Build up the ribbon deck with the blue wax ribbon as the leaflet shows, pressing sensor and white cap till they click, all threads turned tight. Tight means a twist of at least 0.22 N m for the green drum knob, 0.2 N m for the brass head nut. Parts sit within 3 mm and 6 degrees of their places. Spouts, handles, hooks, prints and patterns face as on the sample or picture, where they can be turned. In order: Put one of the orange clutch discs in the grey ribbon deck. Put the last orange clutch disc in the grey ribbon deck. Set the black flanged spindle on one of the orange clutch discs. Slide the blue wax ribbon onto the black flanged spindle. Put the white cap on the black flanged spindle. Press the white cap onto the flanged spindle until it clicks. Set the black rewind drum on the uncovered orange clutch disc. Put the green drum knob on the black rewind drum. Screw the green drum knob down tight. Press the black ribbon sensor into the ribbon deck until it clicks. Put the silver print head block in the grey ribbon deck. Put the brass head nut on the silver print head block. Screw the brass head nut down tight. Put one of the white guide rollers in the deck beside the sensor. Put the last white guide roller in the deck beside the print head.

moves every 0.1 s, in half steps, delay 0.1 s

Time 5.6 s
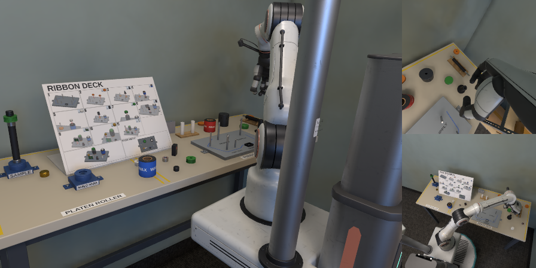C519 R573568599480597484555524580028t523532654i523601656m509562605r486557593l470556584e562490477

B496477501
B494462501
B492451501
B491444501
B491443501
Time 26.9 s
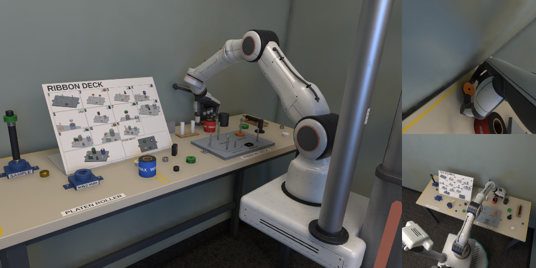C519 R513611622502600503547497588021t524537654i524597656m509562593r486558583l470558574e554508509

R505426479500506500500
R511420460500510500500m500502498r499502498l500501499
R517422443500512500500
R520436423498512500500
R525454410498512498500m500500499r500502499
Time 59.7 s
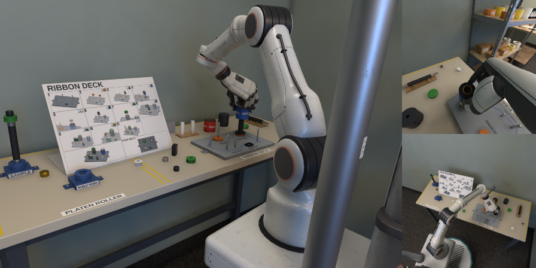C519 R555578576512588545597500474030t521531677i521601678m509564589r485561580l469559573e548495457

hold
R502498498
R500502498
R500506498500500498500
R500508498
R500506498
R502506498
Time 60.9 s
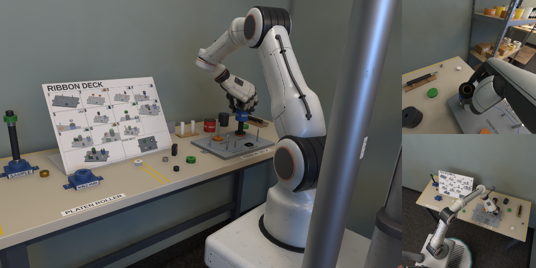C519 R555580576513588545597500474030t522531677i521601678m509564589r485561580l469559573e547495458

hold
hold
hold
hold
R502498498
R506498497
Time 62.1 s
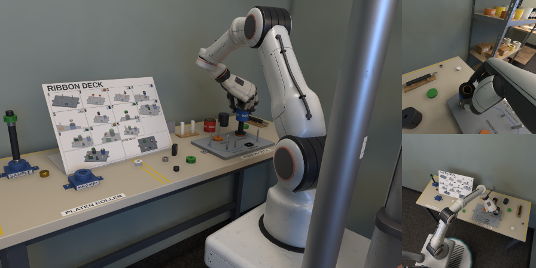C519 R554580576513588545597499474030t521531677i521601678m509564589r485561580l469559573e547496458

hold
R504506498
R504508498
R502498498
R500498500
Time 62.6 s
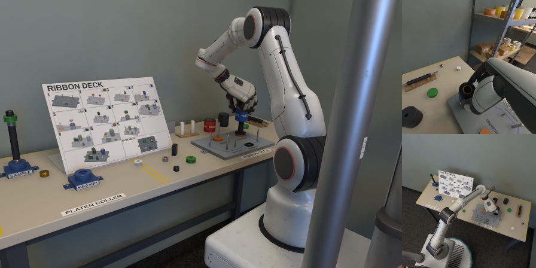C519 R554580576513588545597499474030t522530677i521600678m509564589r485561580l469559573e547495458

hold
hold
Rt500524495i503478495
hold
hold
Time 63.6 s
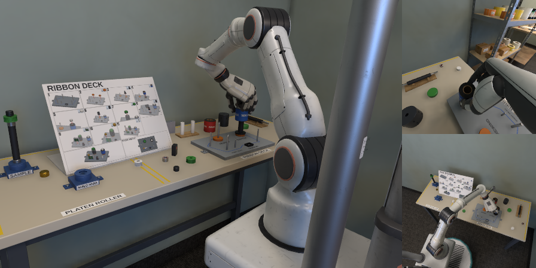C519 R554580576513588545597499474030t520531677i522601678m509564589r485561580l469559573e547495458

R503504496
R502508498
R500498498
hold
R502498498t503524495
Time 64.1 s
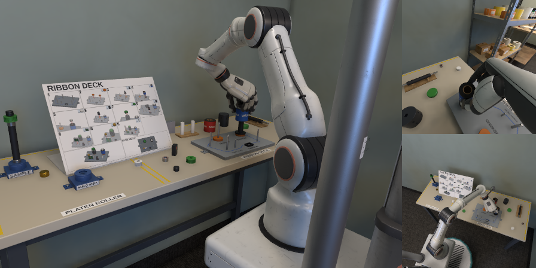C519 R554580576513588545597499474030t520531677i522601678m509564589r485561580l469559573e547495458

hold
hold
hold
hold
R504498498
R506498497
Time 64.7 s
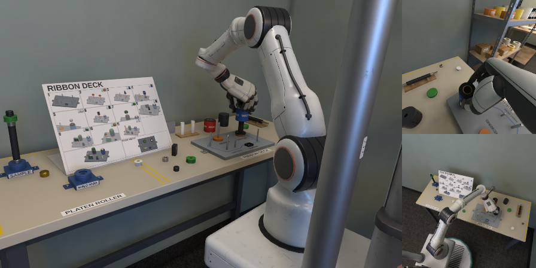C519 R555580576513588545597499474030t521531677i522601678m509564589r485561580l469559573e547495458

hold
hold
R498500498
R492500499
hold
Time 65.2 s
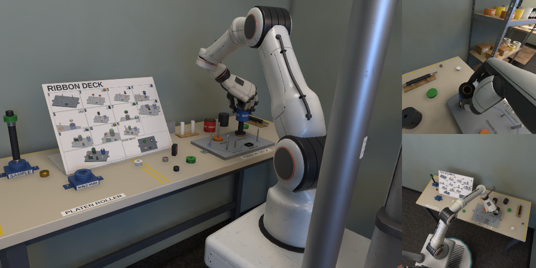C519 R554580576513588545597499474030t521531677i522601678m509564589r485561580l469559573e547495458

R498500498
R502504498
R504508498
hold
R500498498
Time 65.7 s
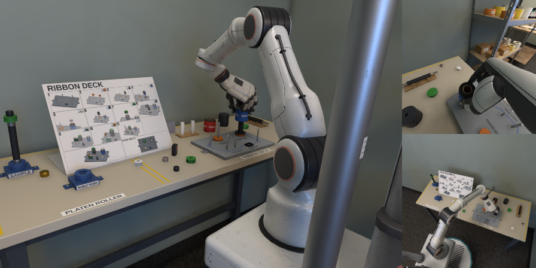C519 R554580576513588545597500474030t522531677i522601678m509564589r485561580l469559573e547495458

hold
hold
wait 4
R502496500
R502494500
R504494501
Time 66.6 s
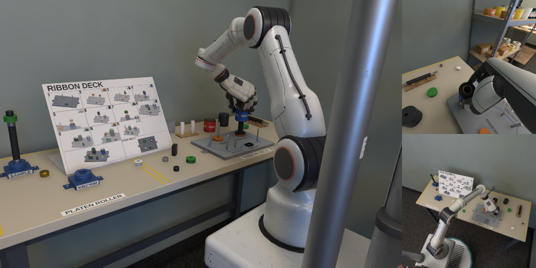C519 R554580576513588545597499474030t521531677i522601678m509564589r485561580l469559573e547496458

hold
R504500499
R502504500
R502508498
R500498498
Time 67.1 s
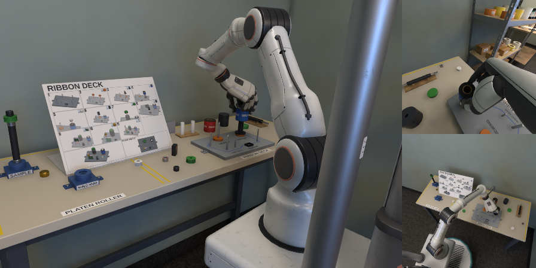C519 R555580576513588545597499474030t522531677i522601678m509564589r485561580l469559573e547496458

R502496498
hold
hold
hold
hold
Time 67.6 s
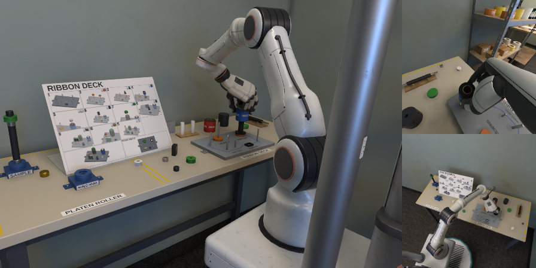C519 R555580576513588545597499474030t521531677i522601678m509564589r485561580l469559573e547496458

hold
R501498496
R505498495
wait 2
R500498498
R496498499
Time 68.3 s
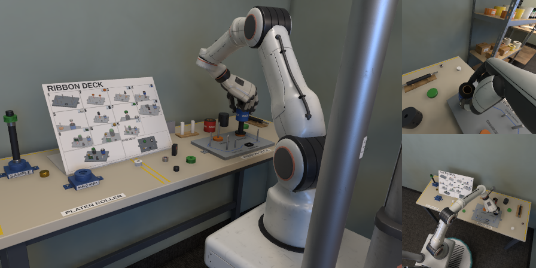C519 R555580576513588545597500474030t522531677i521601678m509564589r485561580l469559573e547495458

R494500501
hold
R502502498
R503502496
R503502496
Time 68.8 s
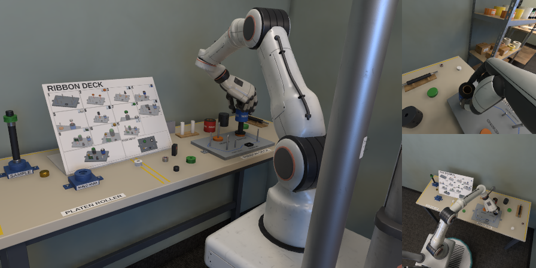C519 R555581576513588545597499474030t521531677i521601678m509564589r485561580l469559573e547496459

R502500498
hold
hold
hold
R502514498
R502532498
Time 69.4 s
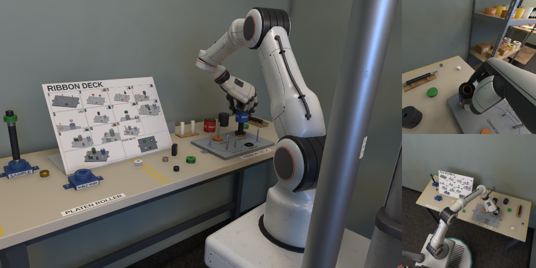C519 R555583576513588545597499474030t521531677i521601678m509564589r485561580l469559573e547496459

R500544498
R500542498
R499536496
R502526498
R502512498
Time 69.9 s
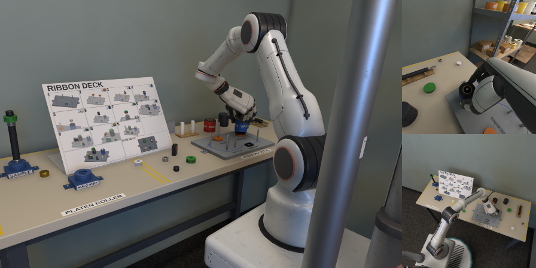C519 R555594576513588545597499474030t521531677i521601678m509564589r485561580l469559573e546499462

hold
Rt501524494
hold
R500498498
R500502498
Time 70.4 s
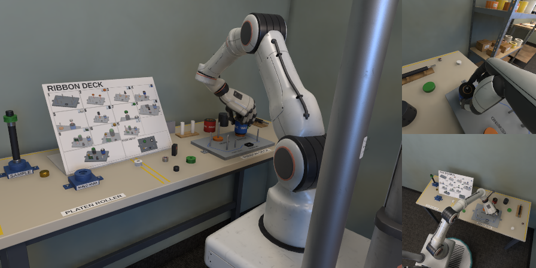C519 R555594576513588545597499474030t521531676i521601678m509564589r485561580l469559573e546499462

R500504498
R500498498
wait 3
R502498498
hold
Rt501521495i503479495
Rt500510498i501491498
R500500498t500499500i500501500
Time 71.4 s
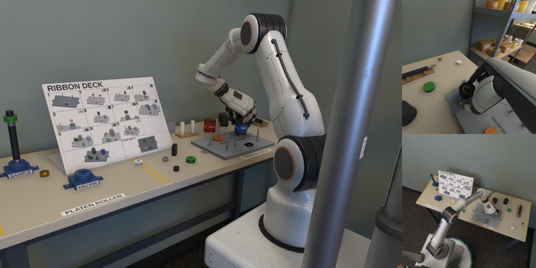C519 R555594576513588545597499474030t521531676i522601678m509564589r485561580l469559573e546499462

hold
Rt500498500i500501500
R502500498t500498500i500501500
R502498498t500496500i500503500
R502482498t500493500i500507500m500499507r500497504l501497503
R502462498t500495500i500506500m500497510r500497509l501496505
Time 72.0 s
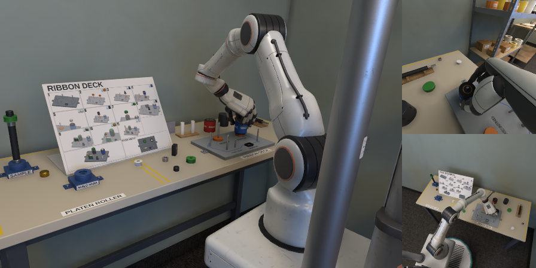C519 R555594576513588545597499474036t521527676i522605678m509563589r485561580l469559573e546499462

R518446500t500498500i500503500m500499512r500498506l501498508
R541442505m499500509r500499504l501499505
R570454511r500500503
R593474516m500500503l501500502
R605490517m500500502r500500503l501500503
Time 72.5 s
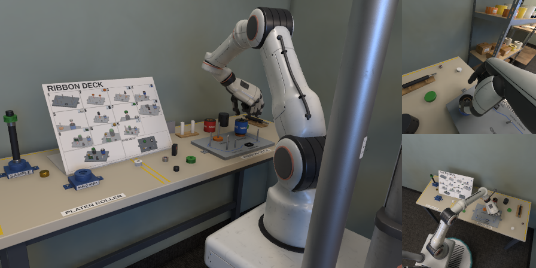C519 R566582578513588545597500474041t521523676i521610678m508562604r486558588l469555580e552495459

R607496517r500500503
R605500517r500500503l501500503
R605506517r500500503
R597520516l500500501
R588534513r500499501
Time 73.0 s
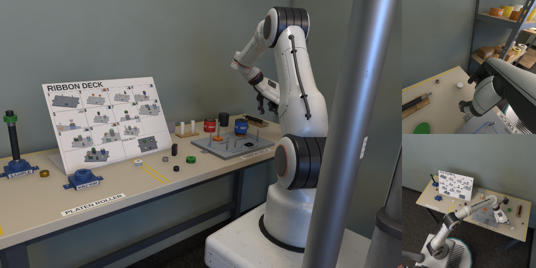C519 R594583584512589545597500474041t521523676i521610678m509562605r486558593l470555585e563496461

R572546511
R549552508
R527554503
R512550500
R504538499
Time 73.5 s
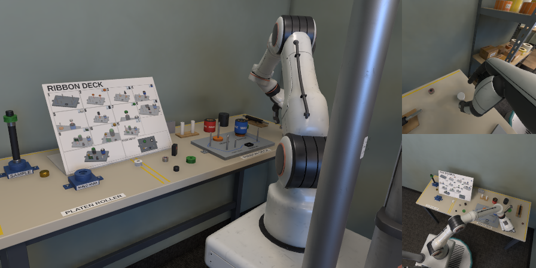C519 R609597586512589545597500474041t521523676i521610678m509562605r486557594l469555585e567500467

R500526498502502500500
R499514496
hold
hold
hold
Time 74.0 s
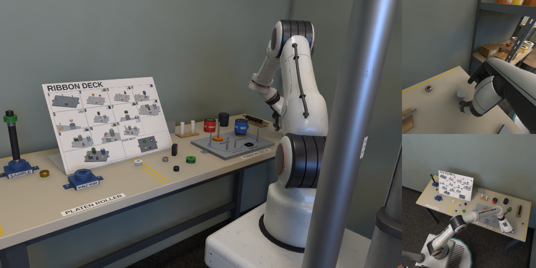C519 R610602586513588545596500473041t521523676i521610678m509562605r486557594l469555585e567502468

hold
hold
R498496498
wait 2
Rt500502500i500498500
R500500500t500507500i500493500
R501502504t500501500i500497500
R501504506t500508499i500492499m500500499r500500499l501501499
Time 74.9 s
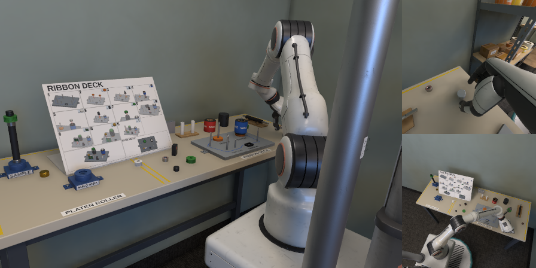C519 R610602587513588545596500473035t521527676i522606678m509562605r486557594l469555585e567502469

R501504506t500502500i500496500m500500501r500500501l501500500
R501504506t500504500i499495500m500500501
R501504506t500502501i499496500m500500501r500500501
R501504506t500503501
R501504506t500502500i500496499
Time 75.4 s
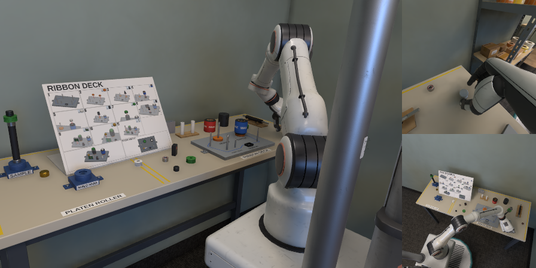C519 R610604589513588545596500473028t521532677i521600678m509561606r486557594l470555585e567505471

R499504504t501511498i502488498m500500497r500501497l500501497
R498506502t500501500i500499500m500501500r500501500l500501500
R500508500l500500501
R500508500i499506501r500500501
R500506498m500500501
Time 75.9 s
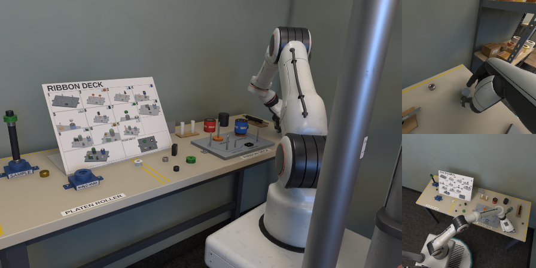C519 R610607590513588545596500473023t521535677i522597678m509562605r486558594l470556585e567507473

R500506498
R499508496
R500510498
R500510498
R499496496
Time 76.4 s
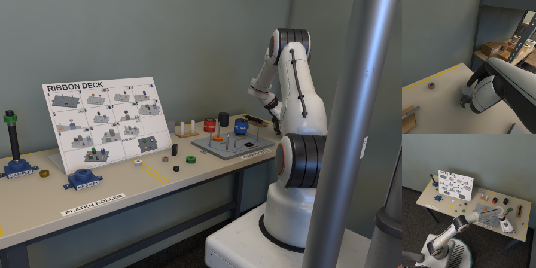C519 R610609590512588546596500473024t521535677i522598678m509562606r486557594l470555585e567507473

hold
hold
hold
R500498498
hold
Rt500506500i500496500
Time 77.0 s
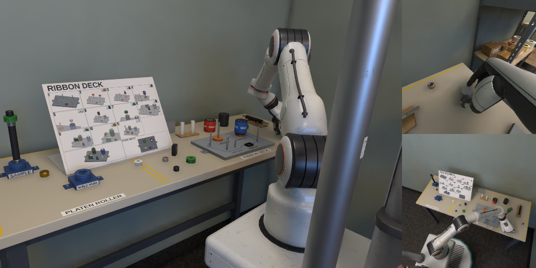C519 R610608590512588545596500473025t521534677i522598678m509562606r486557594l470555585e567507473

hold
R502496498t500507500i500495500
Rt500506500i500495500
Rt500505500i500495500
Rt500505500i500495500
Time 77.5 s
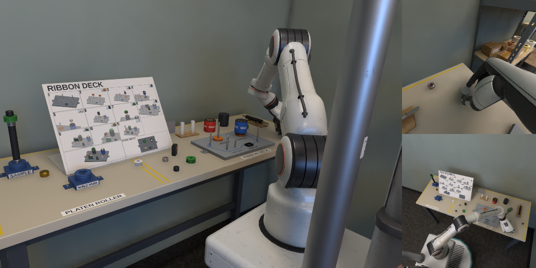C519 R610608590513588545596500473013t522542677i522593678m509562606r486557594l470555585e567507473

Rt500506498i500494498m500500499l501500499
Rt501514496i502486496m500500496r500500496l501500496
Rt502522493i503479493m500499495
Rt502522493i503479493m500500495r500500496l501501496
Rt502523493i503478493m500500495r500500496l501501496
Rt502522493m500500495r500500496
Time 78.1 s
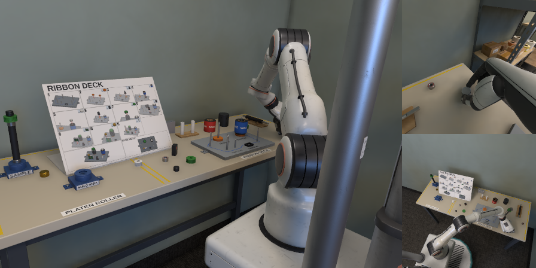C519 R610608590513588545596500473011t522544676i522591678m509562600r486557589l470556580e567507473

Rm500500496r500501496l500501497
Rm500500496r500501496l500501497
Rm500500496r500501496l500501497
R498490498
R498474496m500500496r499501497l500501497
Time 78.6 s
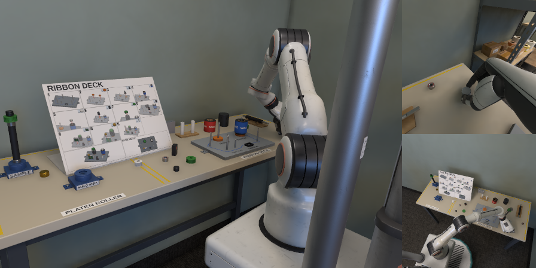C519 R610608590513588545596500473011t522544676i522591678m509562593r486558583l470558575e567507473

R491456495
R475440491500498500500m500501497r499502498l500501498
R456436485
R435440478
R420450476m500501499r500502499
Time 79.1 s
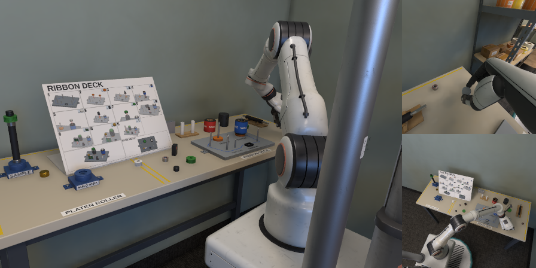C519 R603595588512588546597500474011t522544676i522591678m509563589r486560580l469559573e564500466

R412460475
R408468473
R404472472
R406476474
R412480475
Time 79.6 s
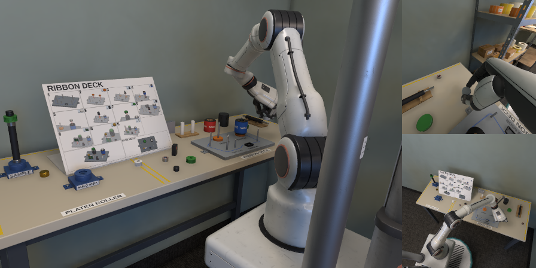C519 R578585582513588546597500474012t522544676i522591678m509564589r486561580l469559572e555496461

R421482478
R431484479
R441486483
R454488486
R462494489
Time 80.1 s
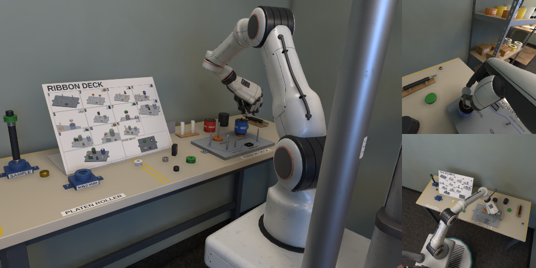C519 R559581577513588546597499474012t522544676i522591678m509564589r486561580l469559572e548495458

R477502491
R489506495
hold
R500498498500500502500
hold
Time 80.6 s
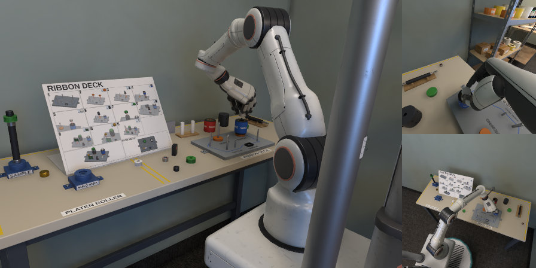C519 R554582576513588545597500474012t522544676i522591678m509564589r486561580l469559572e547495458

hold
hold
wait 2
R502500498
hold
hold
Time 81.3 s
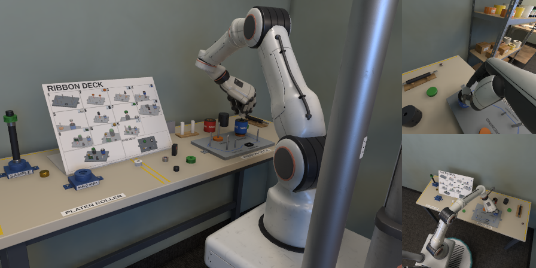C519 R554582576512588545597500474012t522544676i522591678m509564589r486561580l469559572e547495458

R502498498
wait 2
R500502498
R500506498
R500510500
R502508498
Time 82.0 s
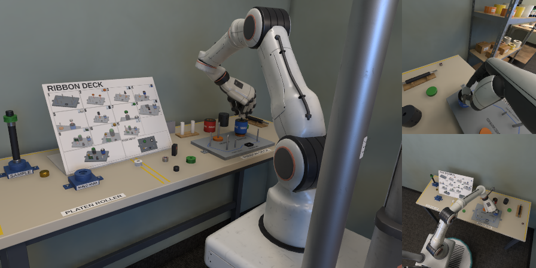C519 R554584576512588545597500474012t522544676i522591678m509564589r486561580l469559572e547496458

R502508498
R502508498
R502510498
R502510498
R502506498
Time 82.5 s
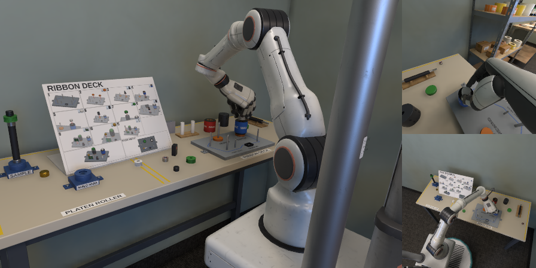C519 R554586576512588546597500474012t522544676i522591678m509564589r486561580l469559572e547496459

hold
R500498498
hold
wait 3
Rt500522493
Rt501523493i504477493
